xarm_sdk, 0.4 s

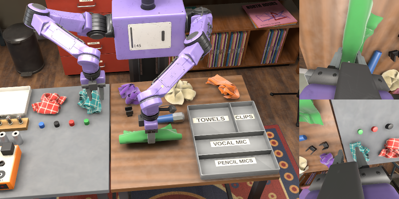R 420 -249 133, 0 0 -100, 1 -100 0, 39. L 590 -36 58, 0 0 -100, -100 -1 0, 43. Base. Camera 1461 -80 1177, -69 4 -72, 8 100 -2
right.set_servo_cartesian([420.4, -249.2, 132.7, -179.9, -0.3, 0.6])
right.set_gripper_position(353)
left.set_servo_cartesian([589.7, -35.6, 58.0, -179.8, -0.1, -89.6])
left.set_gripper_position(387)
base.move(0.0, 0.0, 0.0)

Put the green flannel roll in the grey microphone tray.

right.set_servo_cartesian([420.3, -249.2, 132.6, -180.0, -0.3, 0.6])
left.set_servo_cartesian([587.4, -16.7, 104.6, -180.3, 0.0, -86.0])
left.set_gripper_position(363)
base.move(0.1, 0.0, 0.0)
